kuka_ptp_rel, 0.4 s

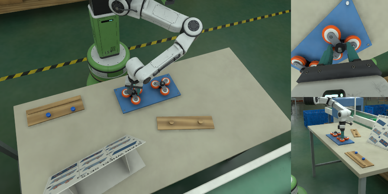R joints -52 85 116 125 -71 -72 130, 626 -37 58, 0 0 -100, -45 -89 0, 44. Torso joints 460. Base. Camera 1209 -295 1041, -45 27 -85, 39 92 8

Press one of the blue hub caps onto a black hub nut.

PTP_REL {A1 -3.99, A2 -0.94, A3 -6.34, A4 2.76, A5 -2.72, A6 -6.32, A7 -0.37}
GRIP(38.2)
